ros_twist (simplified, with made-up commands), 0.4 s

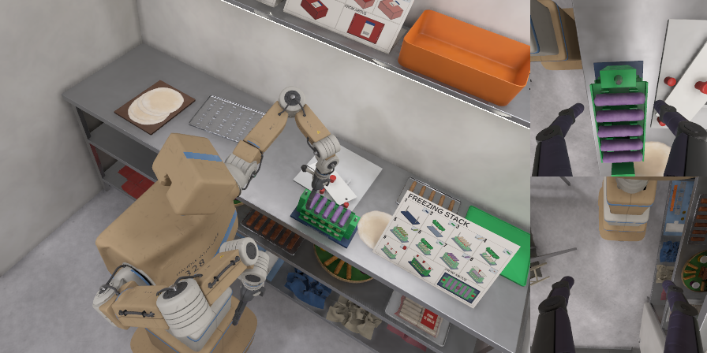R 283 -34 242, 0 0 -100, 0 100 0, 126, tips 0 -74 146, 0 74 147. L 248 515 133, 0 0 -100, 0 100 0, 103, tips 0 60 146, 0 -60 147. Base. Camera 473 -448 1414, -27 57 -78, 84 53 9

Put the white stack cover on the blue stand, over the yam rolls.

right_twist: {linear: {x: 0.000, y: 0.000, z: 0.000}, angular: {x: 0.00, y: 0.00, z: 0.00}}
right_gripper: {position: 0.126}
right_thumb: {thumb_x: 0.000, thumb_y: 0.000, thumb_z: 0.000}
right_index: {index_x: 0.000, index_y: 0.000, index_z: 0.000}
left_twist: {linear: {x: -0.001, y: -0.001, z: 0.093}, angular: {x: 0.00, y: 0.00, z: 0.00}}
left_gripper: {position: 0.105}
left_thumb: {thumb_x: 0.000, thumb_y: 0.000, thumb_z: 0.000}
left_index: {index_x: 0.000, index_y: 0.000, index_z: 0.000}
cmd_vel: {linear: {x: 0.000, y: 0.000}, angular: {z: 0.000}}
